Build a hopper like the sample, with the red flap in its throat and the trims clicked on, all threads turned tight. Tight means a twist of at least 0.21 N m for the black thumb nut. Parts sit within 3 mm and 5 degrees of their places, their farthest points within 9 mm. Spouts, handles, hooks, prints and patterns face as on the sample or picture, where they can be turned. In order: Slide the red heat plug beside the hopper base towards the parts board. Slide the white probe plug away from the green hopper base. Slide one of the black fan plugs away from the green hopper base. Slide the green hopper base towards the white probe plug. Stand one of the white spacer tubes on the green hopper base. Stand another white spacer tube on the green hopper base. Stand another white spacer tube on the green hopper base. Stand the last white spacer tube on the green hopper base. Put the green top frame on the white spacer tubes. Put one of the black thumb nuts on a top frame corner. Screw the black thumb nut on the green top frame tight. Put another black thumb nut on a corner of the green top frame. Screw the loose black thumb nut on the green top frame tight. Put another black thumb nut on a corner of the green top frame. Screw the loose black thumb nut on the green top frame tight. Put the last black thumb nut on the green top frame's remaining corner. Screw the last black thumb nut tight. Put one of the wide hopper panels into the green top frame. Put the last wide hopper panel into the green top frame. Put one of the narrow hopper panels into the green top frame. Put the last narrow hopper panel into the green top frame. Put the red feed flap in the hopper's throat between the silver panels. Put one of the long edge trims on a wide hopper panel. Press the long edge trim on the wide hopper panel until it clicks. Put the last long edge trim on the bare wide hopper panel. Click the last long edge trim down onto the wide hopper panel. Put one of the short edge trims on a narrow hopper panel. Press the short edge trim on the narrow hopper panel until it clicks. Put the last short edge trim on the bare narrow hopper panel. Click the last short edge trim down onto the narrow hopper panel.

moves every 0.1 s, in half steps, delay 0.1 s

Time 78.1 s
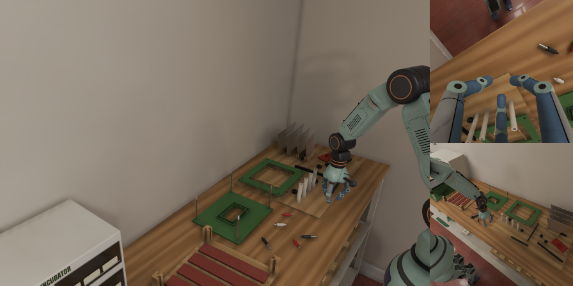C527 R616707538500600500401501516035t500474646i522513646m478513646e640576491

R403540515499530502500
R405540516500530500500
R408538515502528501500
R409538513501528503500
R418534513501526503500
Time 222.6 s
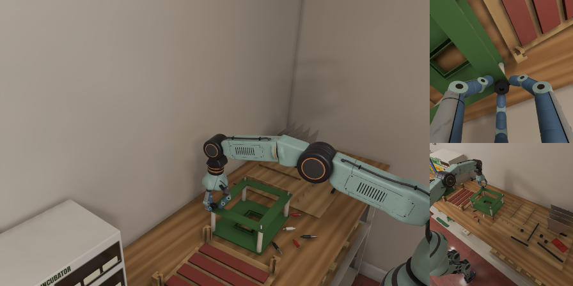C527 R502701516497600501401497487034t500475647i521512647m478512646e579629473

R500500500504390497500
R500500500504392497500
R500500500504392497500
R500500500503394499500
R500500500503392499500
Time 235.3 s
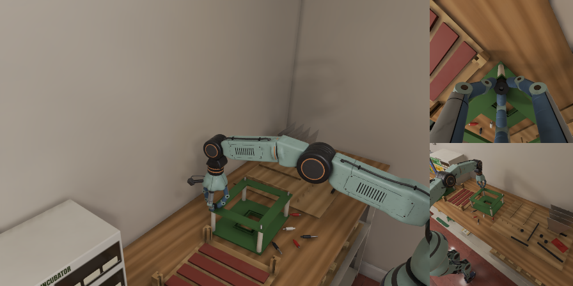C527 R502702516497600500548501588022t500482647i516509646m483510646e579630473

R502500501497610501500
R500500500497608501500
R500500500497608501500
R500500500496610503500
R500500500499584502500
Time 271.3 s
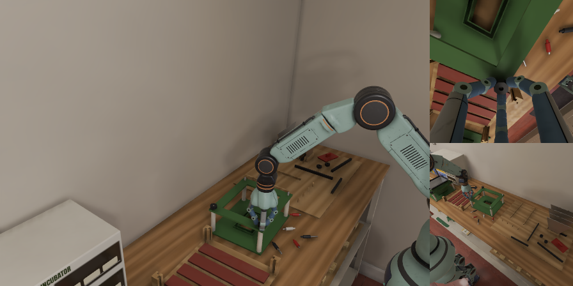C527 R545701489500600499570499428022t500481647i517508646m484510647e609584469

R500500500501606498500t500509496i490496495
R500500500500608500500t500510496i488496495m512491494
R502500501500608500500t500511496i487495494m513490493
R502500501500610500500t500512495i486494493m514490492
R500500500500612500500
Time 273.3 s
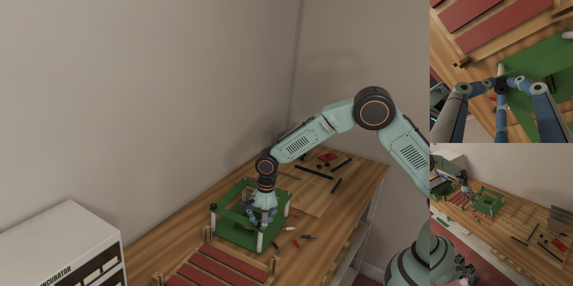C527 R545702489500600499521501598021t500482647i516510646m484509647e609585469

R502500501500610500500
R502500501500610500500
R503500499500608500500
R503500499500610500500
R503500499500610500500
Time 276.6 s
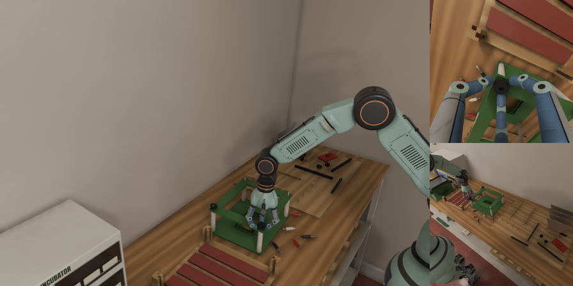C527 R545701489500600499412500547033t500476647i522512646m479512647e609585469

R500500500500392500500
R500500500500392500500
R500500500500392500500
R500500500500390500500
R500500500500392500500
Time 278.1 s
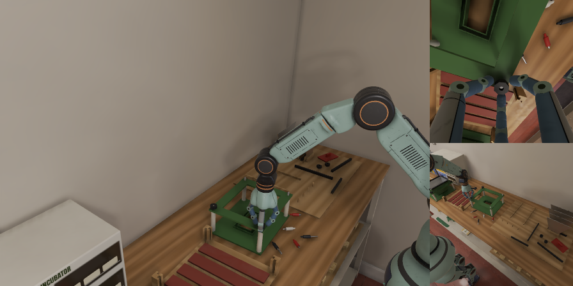C527 R545701489500600499583499444033t500476647i522512646m479512647e609585469

hold
hold
Rt500506499i496498500m505497499
hold
Rt500506500i496498500m505497500
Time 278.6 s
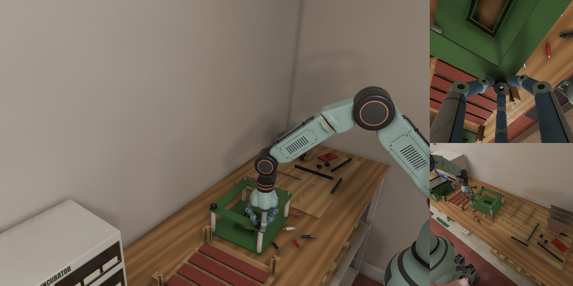C527 R545701489500600499585499447026t500480647i519511647m482511647e609585469

Rt500499500i496498500m501500500
Rt500499500i496498500
Rt500503499i499500499m503498499
Rt500508498i494497497m508495497
Rt500510497i490495495m512493495
R500500500500506500500t500509496i490494495
R502500501500544500500m511494495
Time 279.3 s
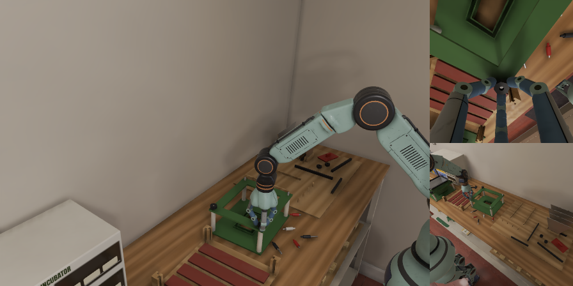C527 R545701489500600499584499446022t500482647i517510646m483510647e609585469

R502500501500586500500i490494495
R502500501500606500500i490495495
R500500500500610500500t500510496i488494494m512493494
R501500498501610498500i487493494m514492493
R501500498501608498500t500511495i486493493m514492492
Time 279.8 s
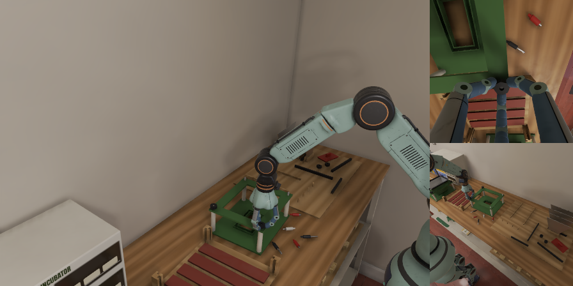C527 R545702489500600499515499401022t500482647i517509646m484510647e609585469

R500500500500608500500
R500500500500610500500
R500500500500608500500
R501500498500608500500
R501500498500610500500
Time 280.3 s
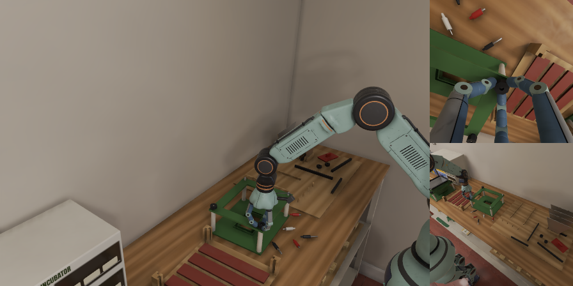C527 R545702489500600499423500436021t500482647i517509646m484510646e609585469

R500500500500608500500
R500500500500610500500
R500500500500610500500
R500500500500608500500
R500500500500608500500
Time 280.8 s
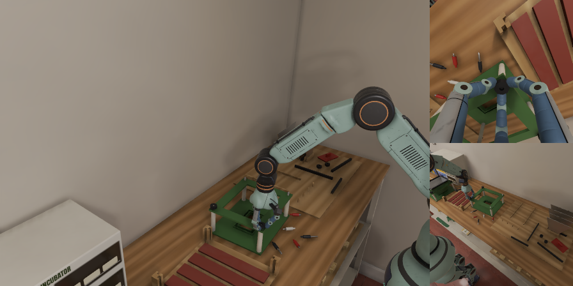C527 R545702489501600499406501533021t500482646i517509646m484510646e609585469

R500500500500610500500i487494494m514493493
R500500500500608500500
R500500500502610501500
R500500500502608501500
R499500502500608500500
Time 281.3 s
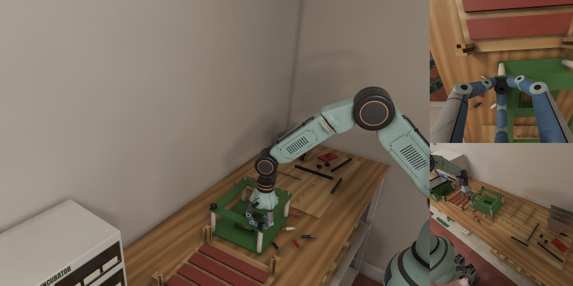C527 R545702489500600499480501598021t500482646i517509646m484510646e609585469

R499500502500608500500
R499500502500610500500i485495493
R499500502500608500500
R499500502500610500500
R500500500500610500500
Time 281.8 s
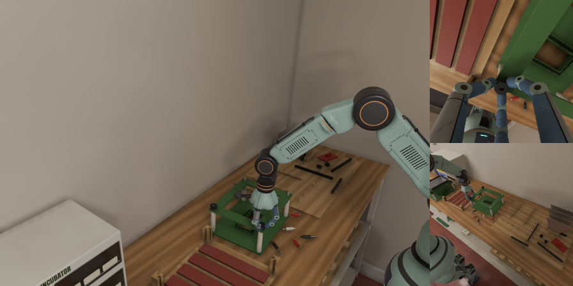C527 R545702489500600499574500568021t500482646i516509646m484510646e609585469

R502500501500610500500
R502500501500600500500
R502500501500562500500
R502500501501522498500
hold
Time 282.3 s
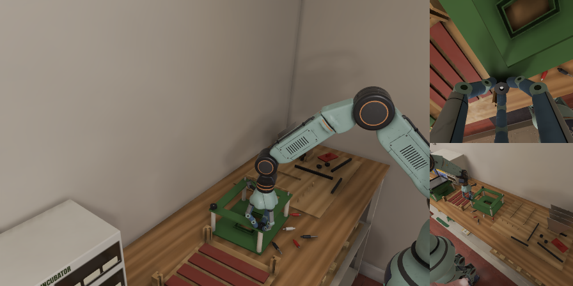C527 R545702489500600499600500494021t500482646i516509646m484510646e609585469

hold
Rt501509496i489496495m511495495
Rt500503499i496498499m504498499
Rt500499500i501501500m499500500
Rt500497500i503502500m497502500
Rt500495500i504503500m496503500
Rm497502500
Ri502501500
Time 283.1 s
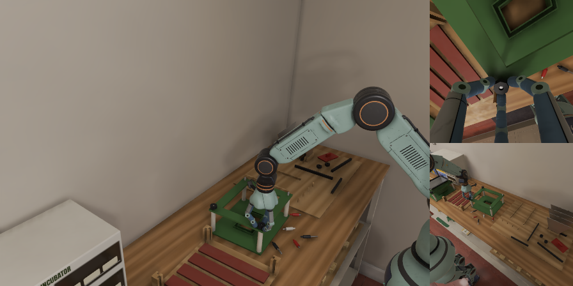C527 R545702489501600499600499494030t500477647i520512646m480512647e609585469

hold
R500500500500492500500
R500500500500454500500
R500500500499414502500m499500500
R498500499499394502500
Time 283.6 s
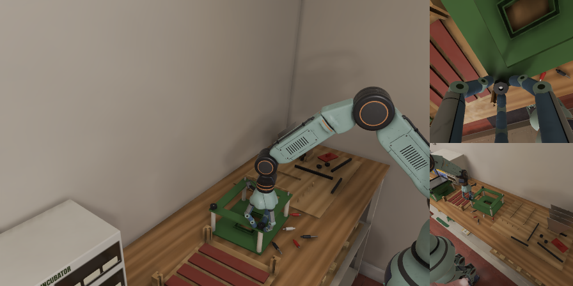C527 R545702489500600499598500518033t500475647i521512646m479512647e609585469

R500500500500392500500
R500500500500392500500
R500500500500392500500
R500500500500390500500
R500500500500392500500
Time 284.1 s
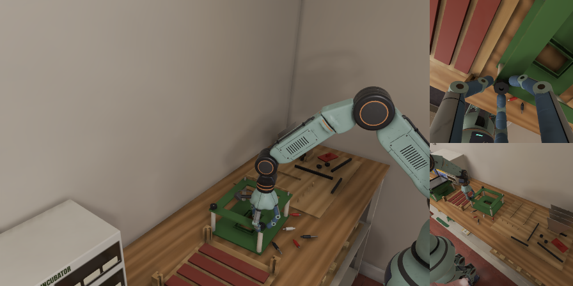C527 R545702489500600499535501594033t500475647i521512646m478512647e609585469

R500500500500392500500
R500500500500390500500
R500500500500390500500
R500500500500390500500
R500500500500390500500
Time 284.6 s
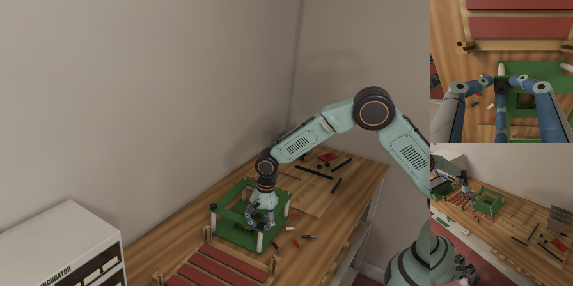C527 R545702489500600499438500579033t500475647i521512646m478512647e609585469

R500500500500390500500
R500500500500394500500
R500500500500392500500
R500500500500390500500
R500500500500390500500
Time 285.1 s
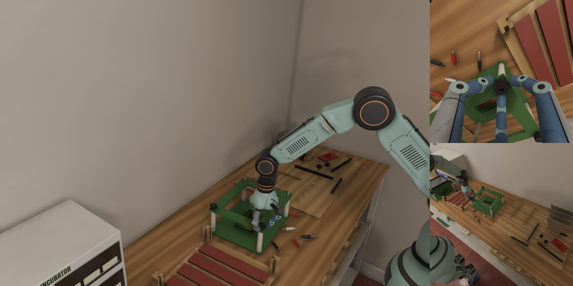C527 R545702489500600499401500487033t500475647i521512646m478512647e609585469

R500500500500390500500
R500500500500392500500
R500500500501392498500
R500500500501392498500
R500500500500392500500
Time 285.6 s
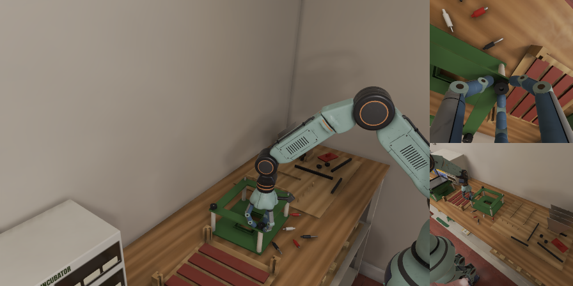C527 R545702489501600499461500408033t500475647i521512646m478512647e609585469

R500500500500392500500
R500500500500392500500
R500500500500390500500
R500500500500392500500
R500500500500398500500
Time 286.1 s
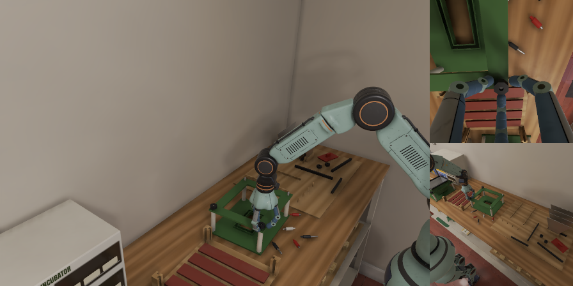C527 R545702489501600500558499419033t500475647i521512646m478512647e609585469

R500500500500436500500
R500500500500478500500
hold
hold
Rt500506500i496498500m505497500
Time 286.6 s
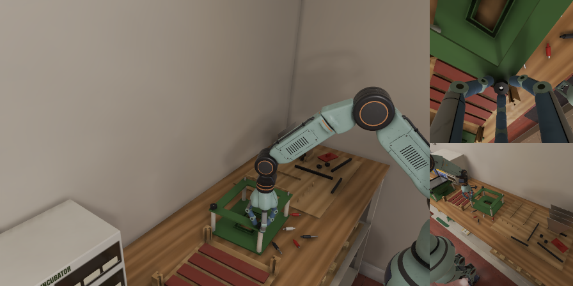C527 R545702489501600500585499447033t500475647i521512646m478512647e609585469

hold
Rt500506500i496498500m505497500
Rt500501500i496498500m505497500
Rt500502499i499499500m502499499
Rt500507497i494496497m507496496
Rt500511495i489493494m512493493
Rt500513494i486492492m514492492
R500500500500508500500i487492493
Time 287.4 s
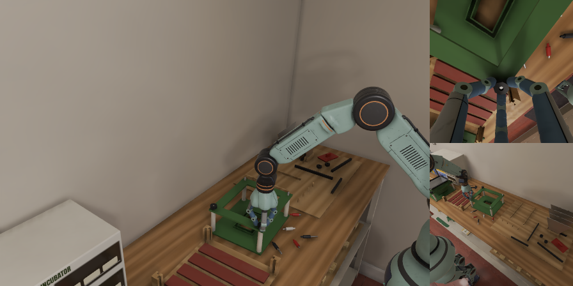C527 R545702489501600500585499447022t500481647i517510646m484510646e609585469

R500500500500546500500
R500498500500586500500t500511495m513491493
R500498500500604500500
R500500500500610500500
R500500500500610500500
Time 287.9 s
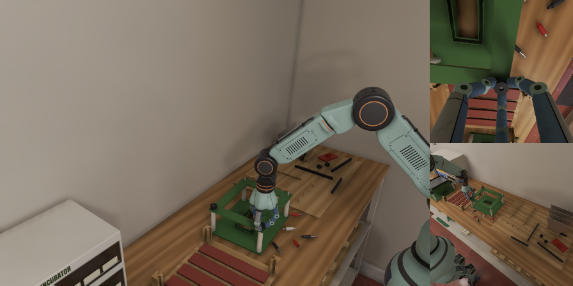C527 R545702489501600499536499407021t500482646i517509646m484510646e609585469

R500498500500610500500
R500498500500608500500
R500500500500608500500m512490493
R500500500500610500500
R500498500500610500500
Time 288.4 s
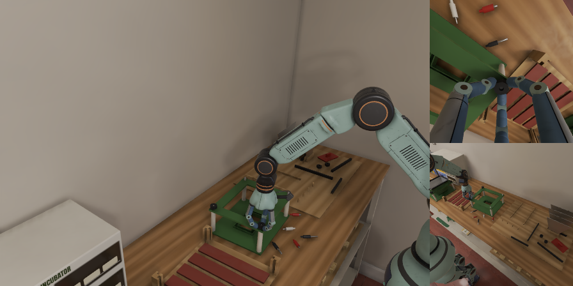C527 R545702489500600499438500421021t500482646i517509646m484510646e609585469

R500498500500610500500
R500500500500608500500
R500500500500610500500
R500498500500608500500
R500500500500610500500
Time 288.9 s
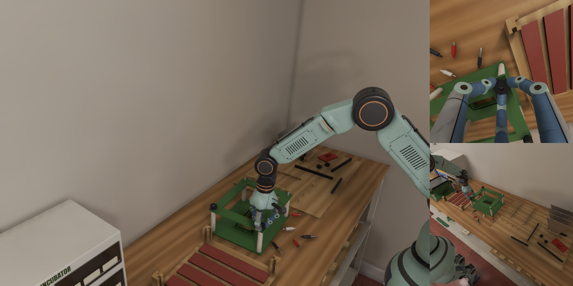C527 R545702489500600499401501513021t500482647i516509646m484510646e609585469

R501500498500610500500i487493493m511489493
R501498498500610500500
R500498500500610500500
R500500500500610500500
R501500498500608500500
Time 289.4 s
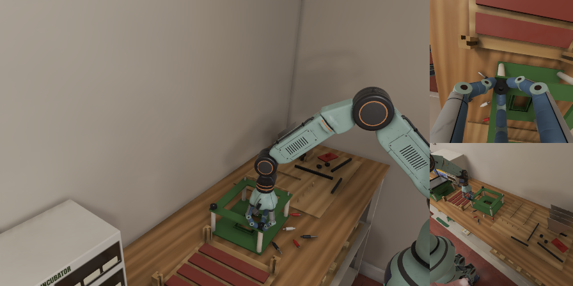C527 R545702489500600499460501592021t500482647i516510646m484509646e609585469

R501498498500610500500
R500498500502610501500
R501500498502610501500
R501498498500610500500
R500498500500608500500
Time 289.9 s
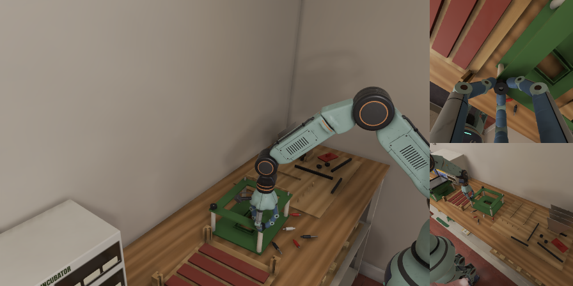C527 R545702489500600500558500581021t500482646i516510646m484509646e609585469

R500500500500610500500
R501498498500610500500
R500498500500602500500i488492494
R500500500500564500500
hold
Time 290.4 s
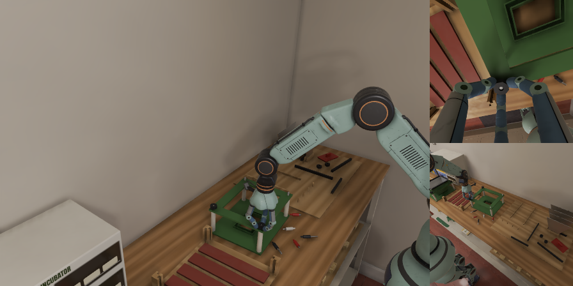C527 R545702489500600499600500498021t500482647i516510646m484509646e609585469

R500498500500504500500
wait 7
Rt500506498i494496497m506495497
Rt500499500i499500500m501500500
Rt500498500i502501500m498501500
R500498500t500496500i503502500m497502500
Rt500496500i504502500m496502500
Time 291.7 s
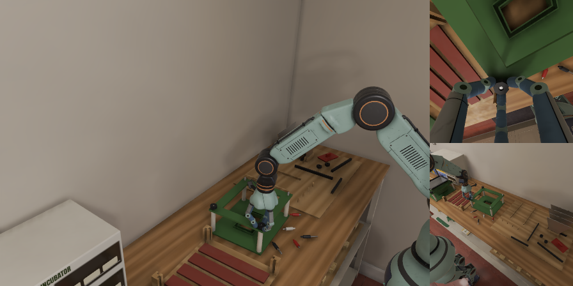C527 R545702489500600499600500494025t500480647i517511646m482510647e609585469

Ri502501500m497501500
Rm498501500
Ri501500500
R500500500500476500500
R500500500500432500500t500499500
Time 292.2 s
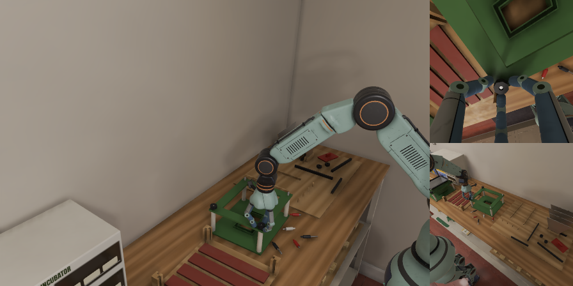C527 R545702489500600499600500501033t500476647i521512646m479512647e609585469

R500500500500402500500
R500500500500392500500
R500500500500392500500
R500500500500394500500
R500500500500392500500
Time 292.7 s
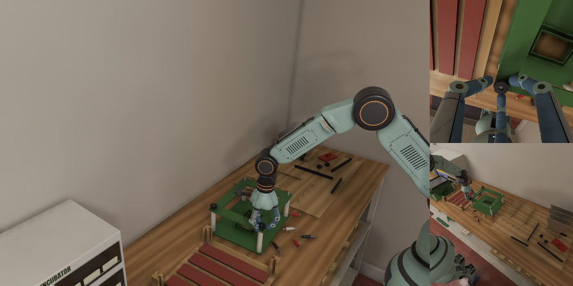C527 R545702489500600499555501583034t500475647i521512646m479512647e609585469

R500500500500392500500
R500500500500394500500
R500500500500394500500
R500500500500394500500
R500500500500392500500
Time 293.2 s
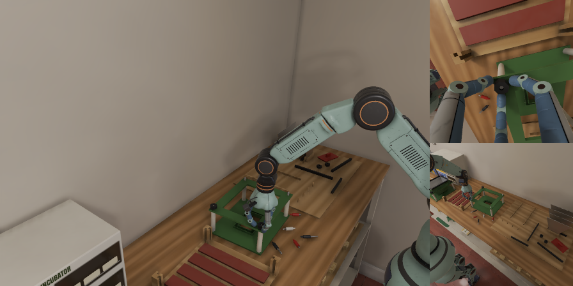C527 R545702489500600499458501591034t500475647i521512646m479512647e609585469

R500500500500394500500
R500500500500392500500
R500500500500392500500
R500500500500394500500
R500500500500394500500
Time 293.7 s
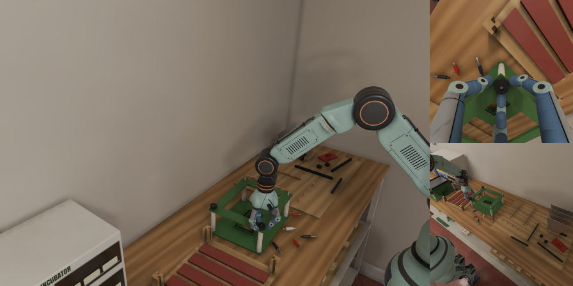C527 R545702489500600499401500512034t500475647i521512646m479512647e609585469

R500500500500394500500
R500500500500394500500
R500500500501390498500
R500500500501390498500
R500500500500394500500
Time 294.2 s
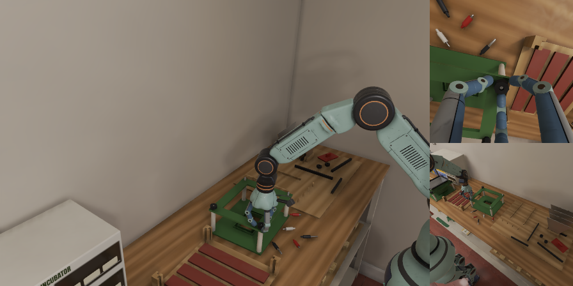C527 R545702489501600499437500422034t500475647i521512646m479512647e609585469

R500500500500392500500
R500500500500394500500
R500500500500418500500
R500500500500460500500
hold
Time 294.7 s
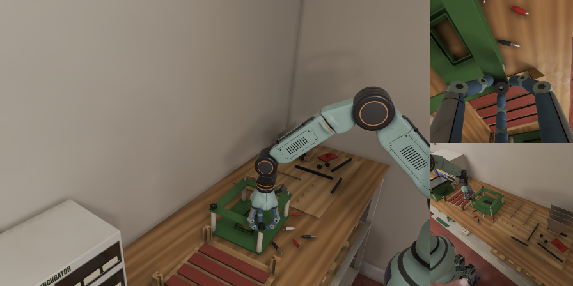C527 R545702489500600499510499400034t500475647i521512646m479512647e609585469

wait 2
R500500500500500500500
Rt500506500i496498500m505497500
hold
Rt500506500i496498500m505497500
Rt500506500i496498500m505497500
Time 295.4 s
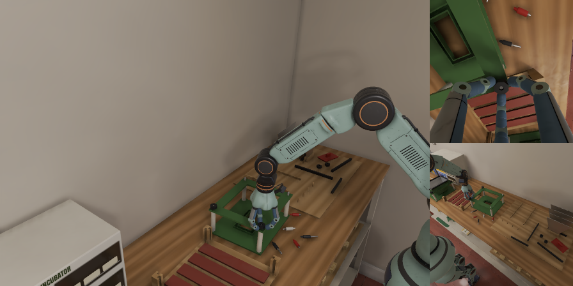C527 R545702489500600499511499401025t500480647i518510647m483510647e609585469

Rt500504498i497498498m504498498
Rt500509495i490494495m511494494
Rt500514492i483490490m517490489
Rt500516492i481490489m519489488
R500498500500524500500t500515493i482490490
R500498500500564500500i482491490
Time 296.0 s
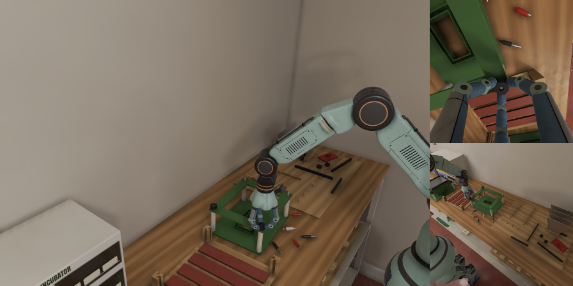C527 R545702489500600499504499400021t500482646i517509646m484510646e609585469

R500498500500594500500
R500498500500602500500
R500498500500602500500
R500498500500604500500
R500498500500604500500i481492490m517488489
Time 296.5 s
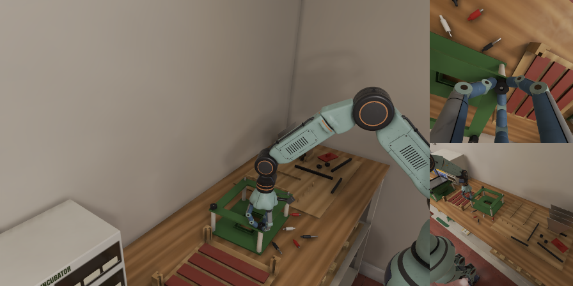C527 R545702489500600499422500437021t500482646i517509646m485510646e609585469

R500498500500604500500
R500498500500602500500
R500498500500602500500
R500498500500604500500
R500498500500604500500
